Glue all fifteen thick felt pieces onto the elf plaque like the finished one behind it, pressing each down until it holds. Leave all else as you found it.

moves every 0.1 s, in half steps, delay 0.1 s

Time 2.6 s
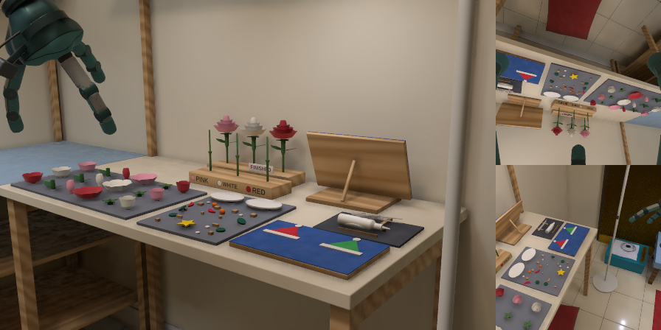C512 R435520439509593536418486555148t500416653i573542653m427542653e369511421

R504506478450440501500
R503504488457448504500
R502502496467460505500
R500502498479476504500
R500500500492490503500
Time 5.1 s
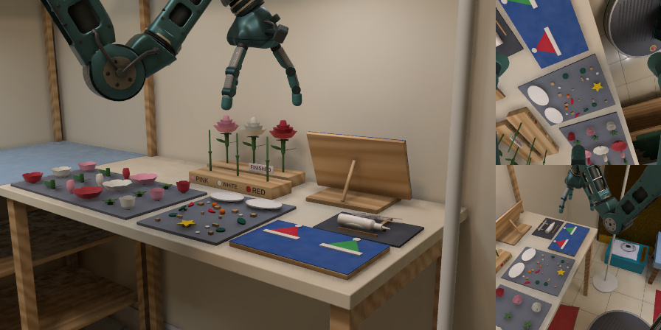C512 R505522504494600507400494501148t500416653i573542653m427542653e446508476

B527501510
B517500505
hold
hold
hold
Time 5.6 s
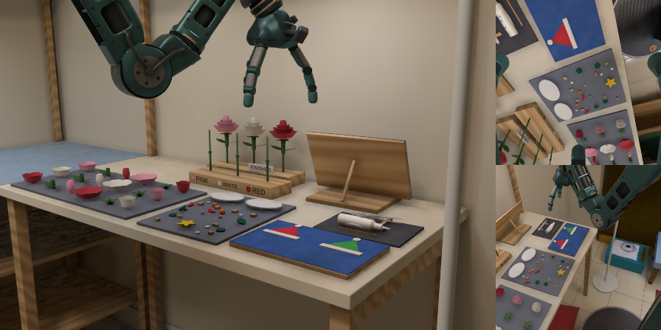C512 R509521508495600507400495500148t500416653i573542653m427542653e452508482

hold
hold
hold
hold
hold
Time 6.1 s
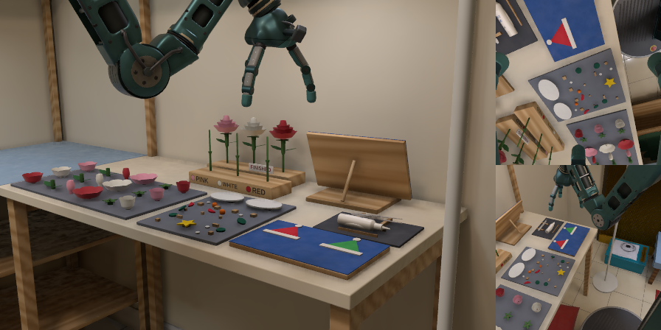C512 R509522508495600507400495500148t500416653i573542653m427542653e452508482

hold
B502500501
B510500506
B521500513
B525500516
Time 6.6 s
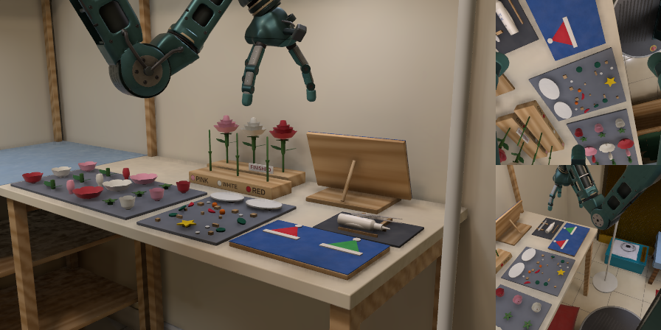C512 R511521513495600508400495497148t500416653i573542653m427542653e454508485

B517500511
hold
hold
hold
hold
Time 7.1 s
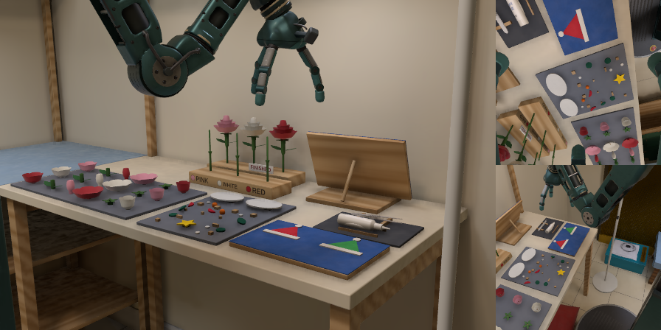C512 R513521516494600507400495496148t500416653i573542653m427542653e457508488

hold
hold
hold
hold
hold
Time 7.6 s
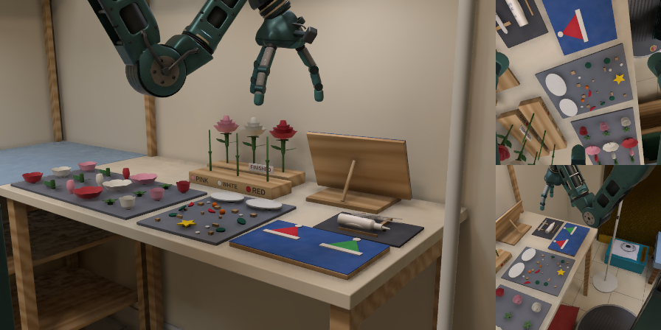C512 R514522517494600507400494496148t500416653i573542653m427542653e457508488

hold
R500502500
R503512503e500510500
R503528503e500526500
R500542500e498540499
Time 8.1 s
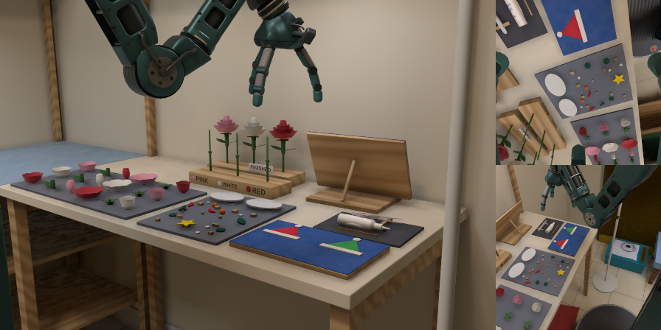C512 R513524517494600507400495496148t500416653i573542653m427542653e457511488

R499552497e494546498
R499552497e494546498
R500546500e498544499
R501542503e500542500
R501540503e502542501
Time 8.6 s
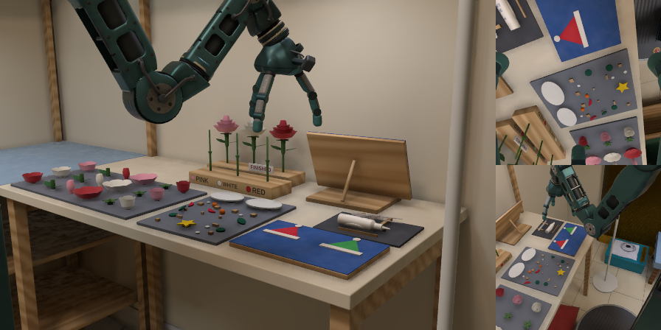C512 R513537517494600507400495496148t500416653i573542653m427542653e456522488

R500540500e502542501
R499540497e500544500
R499540497e502542501
R500532500e507540503
R501516503e508524506
